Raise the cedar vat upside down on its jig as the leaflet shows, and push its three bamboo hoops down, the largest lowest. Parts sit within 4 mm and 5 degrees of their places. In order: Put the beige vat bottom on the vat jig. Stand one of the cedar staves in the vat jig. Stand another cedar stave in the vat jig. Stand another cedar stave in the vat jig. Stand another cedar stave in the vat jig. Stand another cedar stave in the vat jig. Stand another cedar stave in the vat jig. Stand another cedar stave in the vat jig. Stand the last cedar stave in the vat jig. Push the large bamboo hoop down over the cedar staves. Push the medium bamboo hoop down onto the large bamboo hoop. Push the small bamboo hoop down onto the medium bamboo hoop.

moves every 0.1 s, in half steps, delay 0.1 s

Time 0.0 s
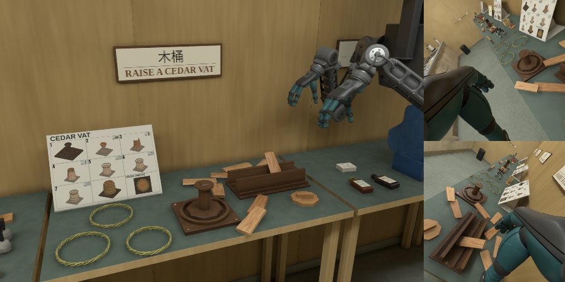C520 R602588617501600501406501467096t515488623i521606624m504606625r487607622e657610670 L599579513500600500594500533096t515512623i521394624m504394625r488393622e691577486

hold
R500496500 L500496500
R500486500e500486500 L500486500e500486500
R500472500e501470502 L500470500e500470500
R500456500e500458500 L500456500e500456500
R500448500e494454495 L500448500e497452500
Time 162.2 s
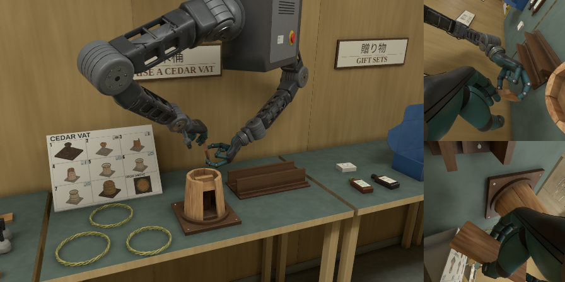C520 R497632576401508510498569428047t515515624i524578626m506577625r490542557e595562643 L483612556487581558415521451026t515474625i524433626m506432625r490460566e433525454

L521506504513554510500
L519506505512552509500e459484572
L516504505510544507500e469488562
L512502503506532505500e480492546
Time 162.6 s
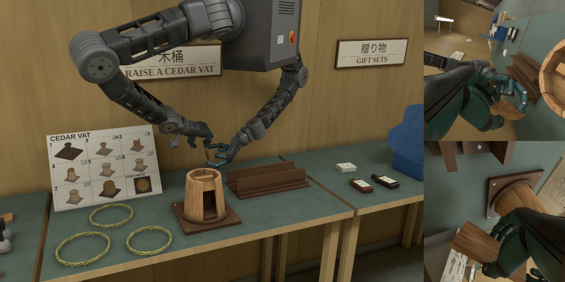C520 R498632576401508510498569428047t515515624i524578626m506577625r490542557e595562643 L488613557506574567402517491026t515474625i524433626m506432625r490460566e425521467

R500500500 L506502501504520502500e488494530
L503502500
hold
hold
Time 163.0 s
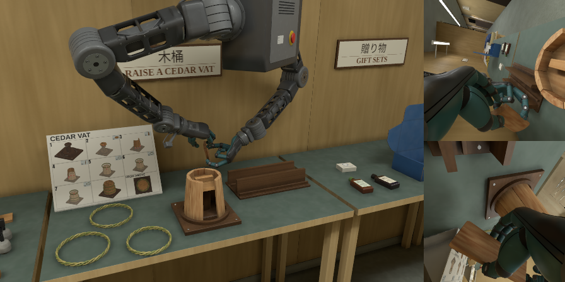C520 R498632576401508510498569428047t515515624i524578626m506577625r490542557e595562643 L489613557512573568401516500026t515474625i524433626m506432625r490460566e423520471

hold
L503502508501500502500
L508504517
L510512523501500502500
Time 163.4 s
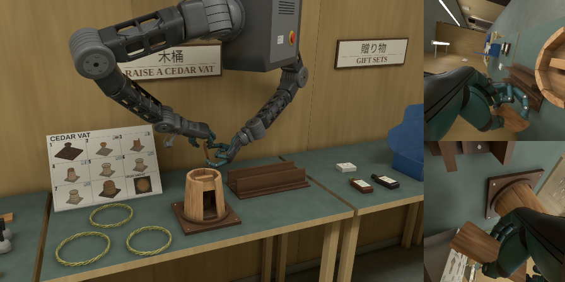C520 R498632576401508510498569428047t515515624i524578626m506577625r490542557e595562643 L490614559511572568401515500026t515474625i524433626m506432625r490460566e423521473

L510516525501500502500t500495500i500505500m500505500
L506518521
L502514516t500498500i500502500m500501500
Lt501492498i499504499m500503499r500500499
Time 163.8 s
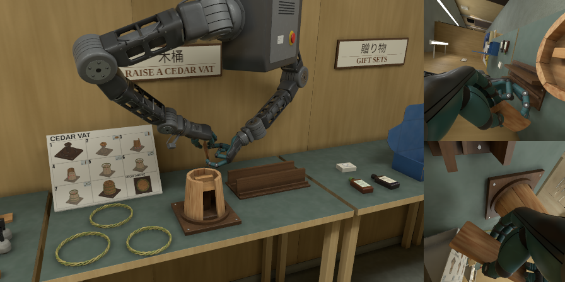C520 R498632576401508510498569428047t515515624i524578626m506577625r490542557e595562643 L491617563511572568401515500018t515470625i524437626m506436625r490460566e423525477

L500502503t500499500i500501500m500501500r500500499
Lr500499500
Lt499498500i500504500m500504500r500500501
Lt500496500i500506500
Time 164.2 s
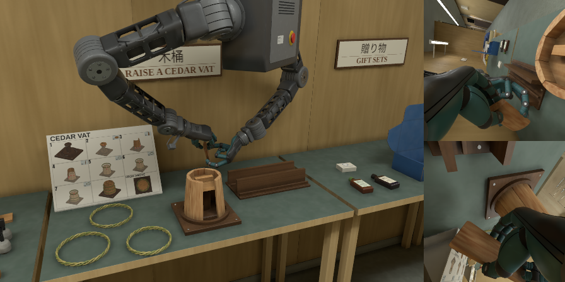C520 R498632576401508510498569428047t515515624i524578626m506577625r490542557e595562643 L491617563511572568401515500014t515468624i524439626m506438625r490459566e423525477

Lt500495500m500505500
Lt501496499i500502499m500501500
Lt501487495i499506497m500504497r500500497
Lt502479491i498510495m499508495
Lt502478491i497511495m499510495r500500497
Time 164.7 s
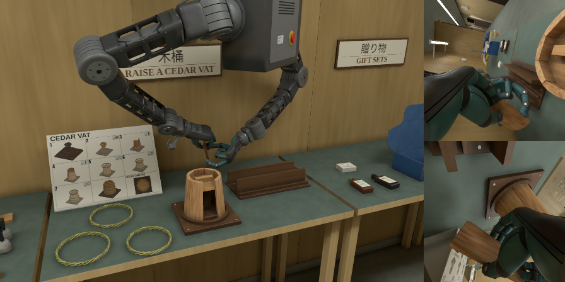C520 R498632576401508510498569428047t515515624i524578626m506577625r490542557e595562643 L491617563511572568401515500008t515464624i524442625m506441624r490460564e423525477

Lr500500497
Lt503479492i498512496r500500497
Lr500500497
Lr500500497
